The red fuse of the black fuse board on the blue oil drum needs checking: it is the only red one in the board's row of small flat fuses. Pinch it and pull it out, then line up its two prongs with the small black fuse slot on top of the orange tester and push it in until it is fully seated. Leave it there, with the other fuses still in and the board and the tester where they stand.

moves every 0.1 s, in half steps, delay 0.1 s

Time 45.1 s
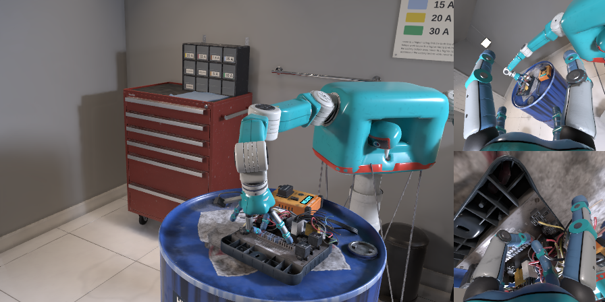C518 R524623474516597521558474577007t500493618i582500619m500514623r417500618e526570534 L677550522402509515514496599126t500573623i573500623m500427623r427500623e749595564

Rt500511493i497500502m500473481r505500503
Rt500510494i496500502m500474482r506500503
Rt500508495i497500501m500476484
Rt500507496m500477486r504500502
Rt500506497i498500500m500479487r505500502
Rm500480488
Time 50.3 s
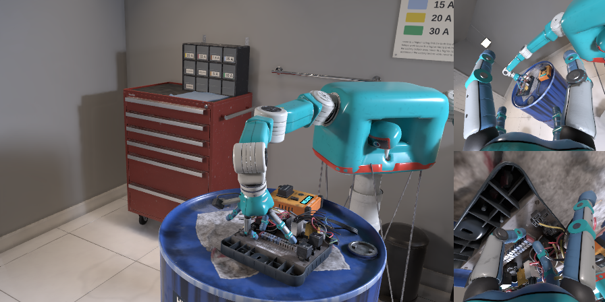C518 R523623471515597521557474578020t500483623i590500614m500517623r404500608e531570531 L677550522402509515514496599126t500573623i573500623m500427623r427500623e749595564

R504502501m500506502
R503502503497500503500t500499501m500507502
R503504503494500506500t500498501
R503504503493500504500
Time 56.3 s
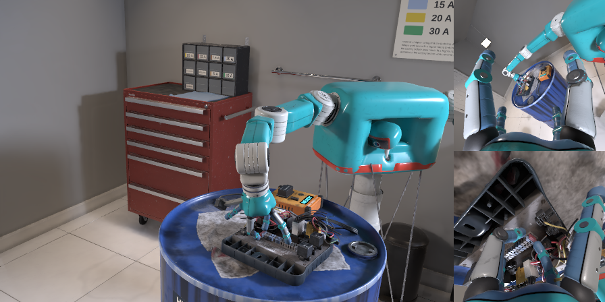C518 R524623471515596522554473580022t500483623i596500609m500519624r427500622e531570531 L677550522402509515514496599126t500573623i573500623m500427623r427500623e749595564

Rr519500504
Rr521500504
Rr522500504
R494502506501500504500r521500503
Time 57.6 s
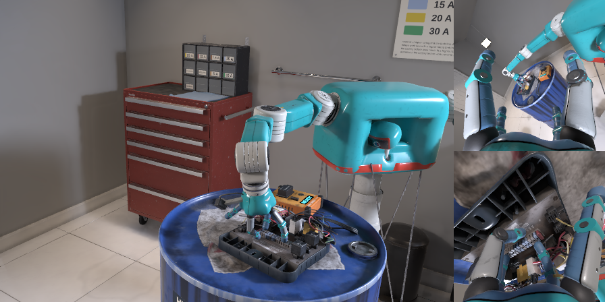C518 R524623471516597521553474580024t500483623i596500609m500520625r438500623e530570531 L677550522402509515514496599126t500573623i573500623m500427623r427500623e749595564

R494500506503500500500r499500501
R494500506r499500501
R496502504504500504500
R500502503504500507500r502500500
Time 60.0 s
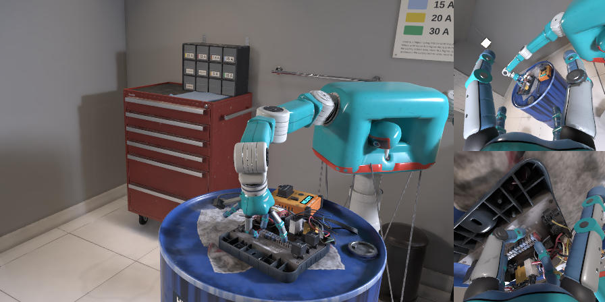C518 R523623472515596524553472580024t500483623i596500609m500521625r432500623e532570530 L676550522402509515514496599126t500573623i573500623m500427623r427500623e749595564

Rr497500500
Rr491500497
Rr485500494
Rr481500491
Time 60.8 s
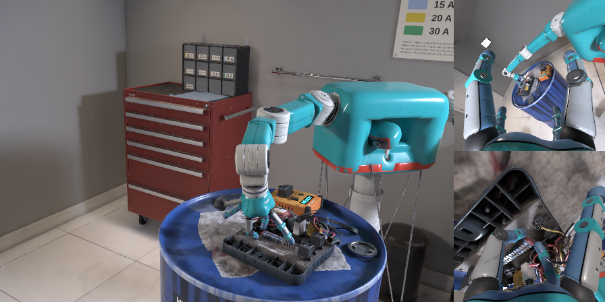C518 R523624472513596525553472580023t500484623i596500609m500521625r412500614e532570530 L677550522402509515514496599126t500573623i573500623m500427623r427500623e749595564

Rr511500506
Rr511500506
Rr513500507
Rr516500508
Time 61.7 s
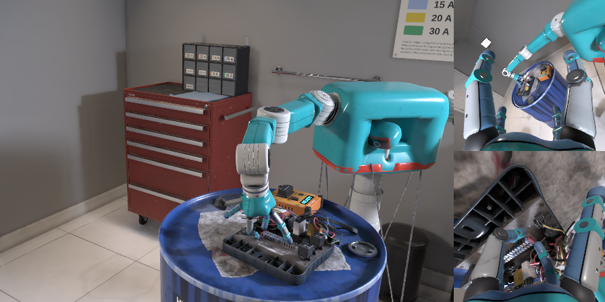C518 R524623472514596524553472580024t500483623i596500609m500521625r422500620e532570530 L677550522402509515514496599126t500573623i573500623m500427623r427500623e749595564

hold
R497506506497502506500t500494500m500502498r485500490
R500508508491502508500r483500489
R503506509490500507500m500503498r482500487
R504506507491500506500
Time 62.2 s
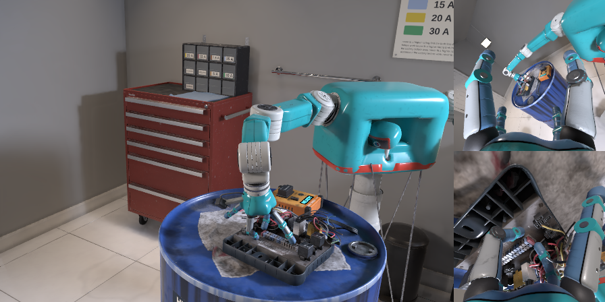C518 R524624472512597519554477581026t500480622i596500609m500520622r409500613e528570533 L677550522402509515514496599126t500573623i573500623m500427623r427500623e749595564

R503506506494502503500t500497501r496500497
Rm500505502
R503504503500506500500t500497501r501500501
R503504503501510501500t500496502m500506503
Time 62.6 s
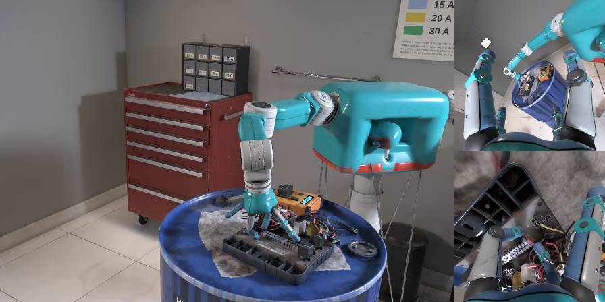C518 R524624473511598516555481581027t500479622i596500609m500519621r403500607e524569537 L677550522402509515514496599126t500573623i573500623m500427623r427500623e749595564

R503506500500512500500m500507503
R503506500499512501500m500507503
Rm500508504
R503506500t500496502
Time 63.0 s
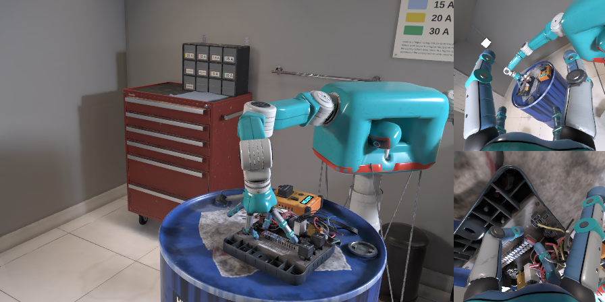C518 R524623473512598515562481577028t500479623i596500609m500520621r404500609e523569537 L676550522402509515514496599126t500573623i573500623m500427623r427500623e749595564

Rt500496502m500508504
Rt500496501m500509503
Rm500509503
Rm500510503
hold
Rm500510504
Rm500511504
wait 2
Rm500511504
hold
Rt500498501m500512504
R504508501501500499500t500496501m500514503
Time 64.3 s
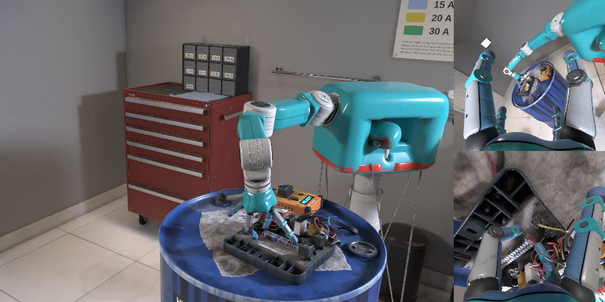C518 R524623473512598515562481576031t500477623i596500609m500521623r404500609e523568537 L677550522402509515514496599126t500573623i573500623m500427623r427500623e749595564

R504506501507500496500
R506504503507500496500t500495501m500511501
R506504503503504497500t500493502
R504504504500504500500m500507500
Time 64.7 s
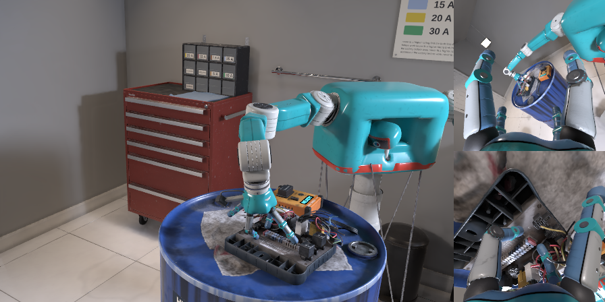C518 R525623473514597518562478576036t500478622i596500609m500527625r404500609e525569536 L676550522402509515514496599126t500573623i573500623m500427623r427500623e749595564

R503504503497504503500t500492502m500506500
R503504503494504506500t500491503m500505501
R503506503493504507500m500504501
R503506503494502506500t500492503
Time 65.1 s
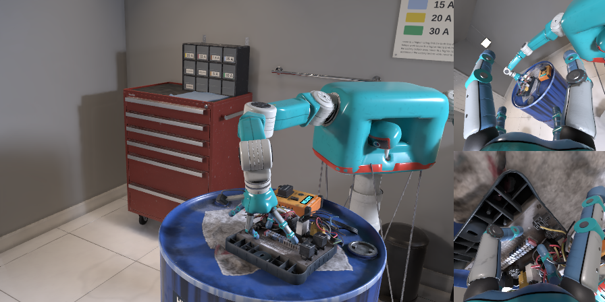C518 R525624473513598516564479574037t500478622i596500609m500528624r404500609e523568538 L677550522402509515514496599126t500573623i573500623m500427623r427500623e749595564

Rm500503500
Rt500493502
Rm500503501
Rm500503501
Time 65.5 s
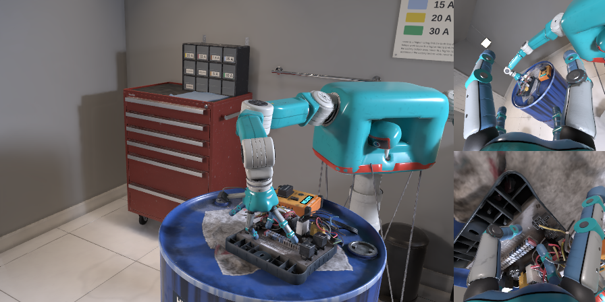C518 R525623473511599512565483574037t500475623i596500609m500526623r404500609e521568539 L677550522402509515514496599126t500573623i573500623m500427623r427500623e749595564

Rt500494502
Rm500503501
hold
Rm500502501
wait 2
Rm500502500
hold
Rm500501500
R503508500t500500501m500497500
R506506500497500503500t500505500m500495500
R510504501496500504500t500505500m500497500
R508502503t500506500m500500499
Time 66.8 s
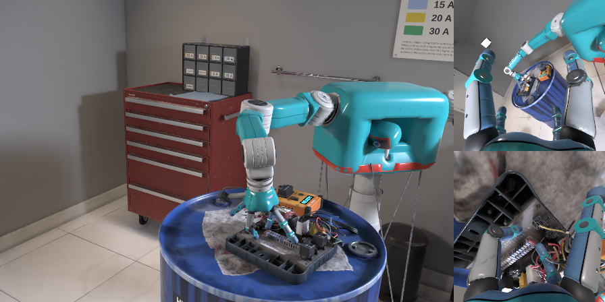C518 R525623473510599512565485574033t500477623i596500609m500523623r404500609e521567540 L676550522402509515514496599126t500573623i573500623m500427623r427500623e749595564

R506504500500500500500t500502500m500499500
R506504500503500497500t500504498i499500501m500494498r502500502
R504502501504500496500t500505497i496500503m500491497r505500504
R503502500504500496500i494500505r505500504
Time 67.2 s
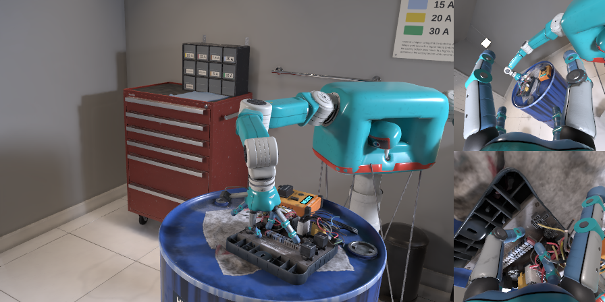C518 R526623474510599512565485575026t500482623i596500609m500521623r404500609e521567540 L676550522402509515514496599126t500573623i573500623m500427623r427500623e749595564

R503502500503500497500i495500504m500493497r505500504
R501502499504500496500t500501500i495500504r505500504
R500502497506502494500i495500504m500494498r505500504
R500502497504502496500i495500504m500494498r506500504
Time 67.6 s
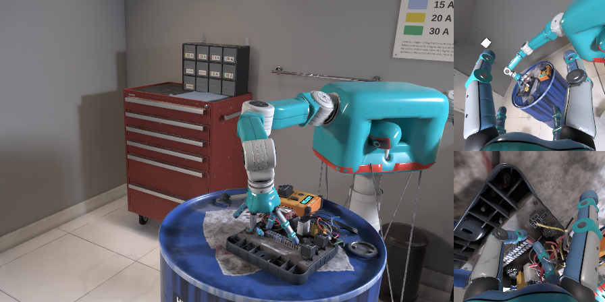C518 R527624474513598516564480574018t500486621i591500613m500518622r409500613e522569538 L676550522402509515514496599126t500573623i573500623m500427623r427500623e749595564

Ri497500502
Rt500501500i499500500m500494498
Rm500494498r504500502
hold
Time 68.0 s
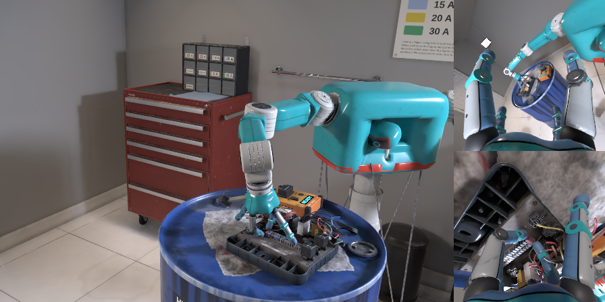C518 R527624474516597519564476573017t500487621i585500617m500517622r414500617e524569537 L677550522402509515514496599126t500573623i573500623m500427623r427500623e749595564

Rt500501500m500493498r505500503
Rr505500503
R500502500t500501500m500493497r505500503
Rt500501500m500493497
Rm500493497
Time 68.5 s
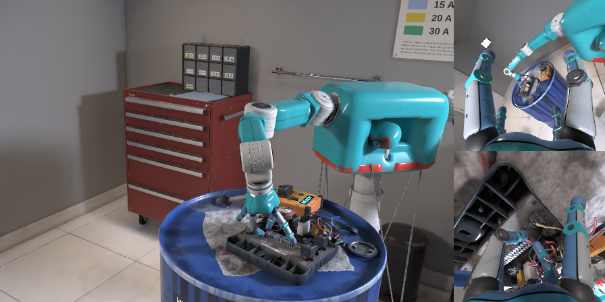C518 R527624474516597518564476573014t500488621i582500619m500516622r417500618e524569537 L677550522402509515514496599126t500573623i573500623m500427623r427500623e749595564

Rt500501500
hold
Rm500492497
Rt500495502i514500489m500500501r488500491
Rt500494502m500501501r486500489
R500500500r487500490
R501498501499498501500r494500495
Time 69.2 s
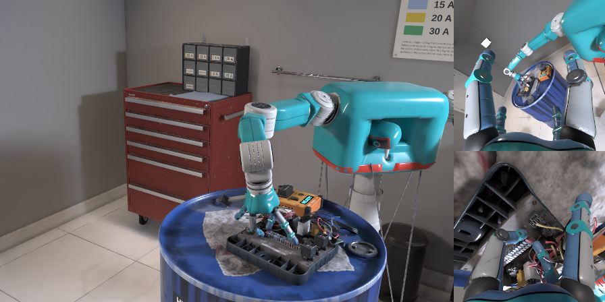C518 R527624474516597518564476573017t500486622i589500614m500517623r409500612e524569537 L677550522402509515514496599126t500573623i573500623m500427623r427500623e749595564

R504498501497498503500i506500495r499500499
R506498500t500499501i503500497
R507498499499498501500i503500497m500501501
R506498497
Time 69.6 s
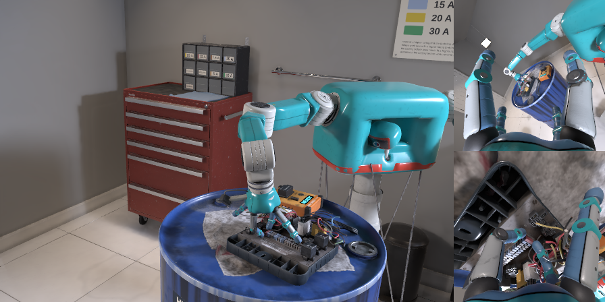C518 R527624474515597518563477574019t500484623i594500610m500516623r404500608e523569538 L676550522402509515514496599126t500573623i573500623m500427623r427500623e749595564

Ri503500497m500502501
hold
hold
hold
Rt500499500
hold
Rm500502501
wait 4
Rm500503500
hold
R501498499500498497500
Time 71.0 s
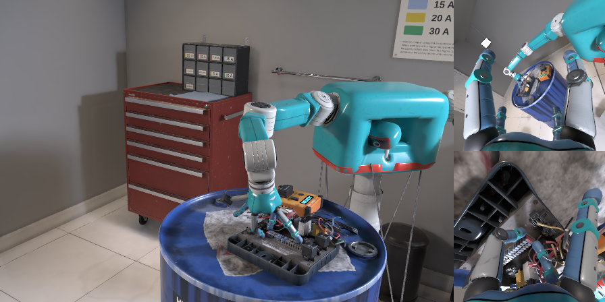C518 R528623474514597518563477574020t500483623i594500611m500516623r404500608e523569537 L676550522402509515514496599126t500573623i573500623m500427623r427500623e749595564

R500496500501496493500
R499494499501494493500m500502501
R500494497500492494500
R501496496497492497500
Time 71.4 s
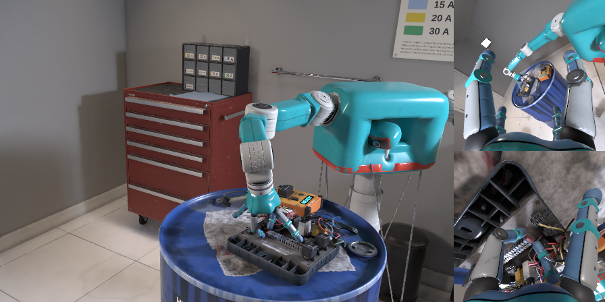C518 R528623473517597519560474576021t500483623i594500611m500517623r404500608e525569536 L676550522402509515514496599126t500573623i573500623m500427623r427500623e749595564

R501498496
R501498499500498500500m500500501
hold
hold
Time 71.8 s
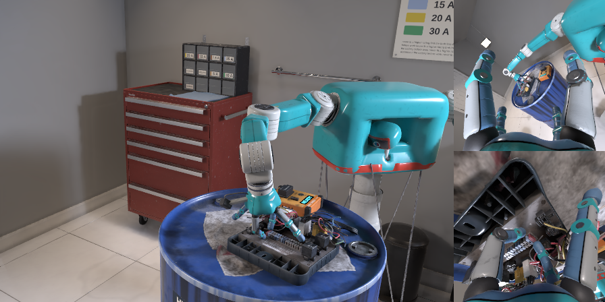C518 R528623472518596519556474578021t500483623i594500611m500518624r404500608e526570535 L676550522402509515514496599126t500573623i573500623m500427623r427500623e749595564

hold
Rm500500499
hold
Ri502500498
Rr504500503
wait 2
Rr504500503
hold
Rr504500503
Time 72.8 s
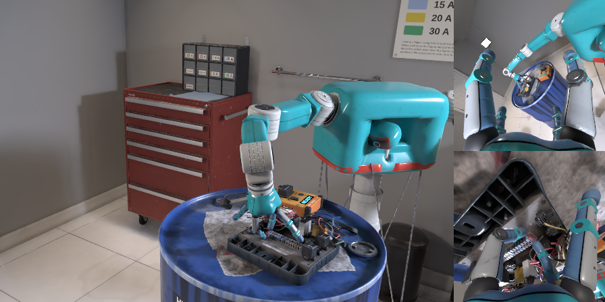C518 R528623472518596520556474578020t500483623i593500612m500516623r409500612e526570534 L676550522402509515514496599126t500573623i573500623m500427623r427500623e749595564

Rr503500502
Rr503500502
Rr503500502
hold
Rr502500502
Rr502500502
Rr503500502
Rr504500502
Rr503500502
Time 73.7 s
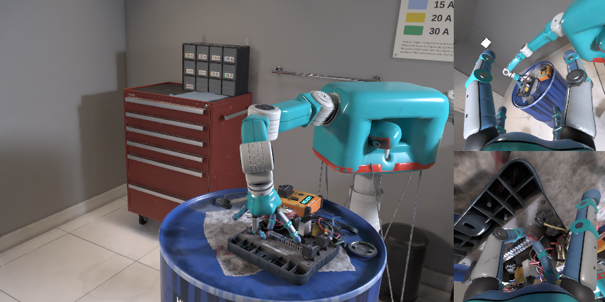C518 R528623472518596520556474578020t500483623i593500612m500517623r417500618e526570534 L676550522402509515514496599126t500573623i573500623m500427623r427500623e749595564

Rr503500502
Rr502500501
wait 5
R500496503504498507500
R500496503510496513500
R501498501510496513500
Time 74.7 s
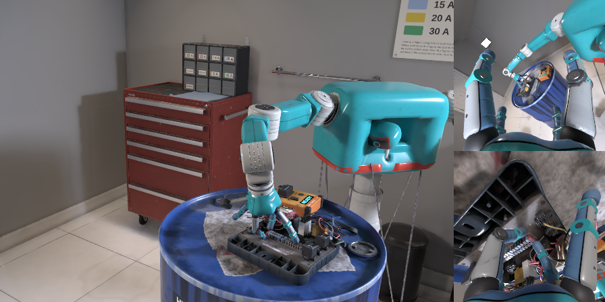C518 R528623473516597521556474578020t500483623i593500612m500517623r419500619e527570534 L676550522402510515514496599126t500573623i573500623m500427623r427500623e749595564

R501502501507498510500
R503504506504502507500
R504504507501506504500
R506506509500510503500
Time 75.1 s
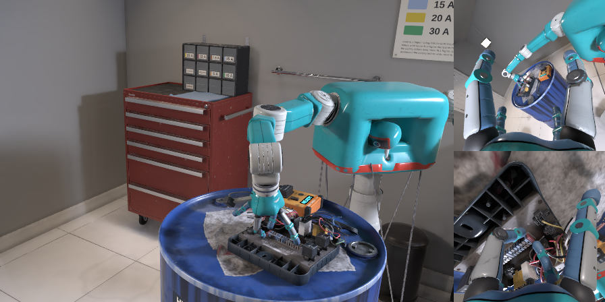C518 R528623473509596525557474578020t500483623i593500612m500516623r417500618e530569532 L676550522402509515514496599126t500573623i573500623m500427623r427500623e749595564

R506506509500510503500
R504506507499508504500
R503506506496506504500
Rr501500501
